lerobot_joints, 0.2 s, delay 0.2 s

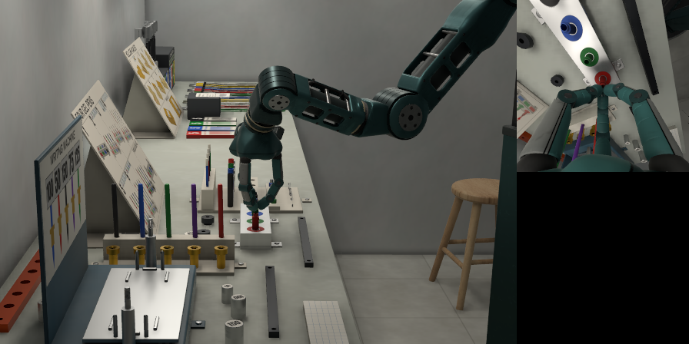R joints -86 37 75 -40 -101 -110, 186 492 89, 0 0 -100, -100 -8 0, 2, tips 0 -9 153, 9 5 152, -8 4 152. Torso joints 676. Base. Camera -1227 1226 564, 86 -45 -25, -46 -89 1
{"j1.pos": -85.9, "j2.pos": 36.5, "j3.pos": 74.8, "j4.pos": -40.5, "j5.pos": -101.0, "j6.pos": -110.2, "grip.pos": 2, "thumb_x.pos": 0.0, "thumb_y.pos": -9.2, "thumb_z.pos": 152.7, "index_x.pos": 8.9, "index_y.pos": 5.1, "index_z.pos": 151.8, "middle_x.pos": -7.7, "middle_y.pos": 4.4, "middle_z.pos": 152.5, "t1.pos": 676.4, "forward.pos": 0.0, "left.pos": 0.0, "turn_left.pos": 0.0}

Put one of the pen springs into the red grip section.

{"j1.pos": -85.9, "j2.pos": 36.3, "j3.pos": 73.9, "j4.pos": -40.3, "j5.pos": -100.1, "j6.pos": -109.4, "grip.pos": 0, "thumb_x.pos": 0.0, "thumb_y.pos": -6.2, "thumb_z.pos": 151.4, "index_x.pos": 4.5, "index_y.pos": 2.5, "index_z.pos": 150.0, "middle_x.pos": -3.5, "middle_y.pos": 2.3, "middle_z.pos": 150.5, "t1.pos": 676.3, "forward.pos": 0.3, "left.pos": 0.0, "turn_left.pos": 0.0}
